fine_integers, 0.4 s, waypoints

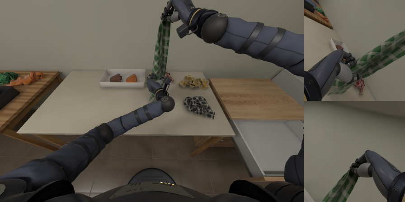R 662 -54 1372, 73 47 -50, 41 27 87, 0, tips 12 45 124, 22 50 125, 3 51 127, -13 47 121, -28 49 109. L 627 -36 1102, 93 -34 -15, -34 -94 0, 34, tips 15 -22 124, 21 -71 125, 4 -71 125, -13 -71 122, -28 -73 109. Base. Head 0 50. Camera 127 0 1472, 64 0 -77, 0 -100 0
66150,-5386,137181,11235,20844,12057,0,1237,4503,12415,2169,4973,12550,300,5083,12720,-1276,4709,12148,-2774,4902,10935,62690,-3569,110196,21894,-3913,18847,3365,1483,-2233,12407,2119,-7064,12539,396,-7131,12532,-1280,-7072,12189,-2771,-7294,10884,0,0,0,-12,8746

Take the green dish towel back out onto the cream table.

66140,-5363,137193,11224,20845,12046,0,2020,8371,10142,1833,2705,11357,539,3533,11876,-1275,4777,12147,-2779,4895,10935,62613,-3550,110146,21893,-3914,18848,2289,1590,-2353,12406,2121,-7001,12540,397,-6992,12531,-1280,-6684,12187,-2762,-6853,10881,0,0,-10,-12,8835
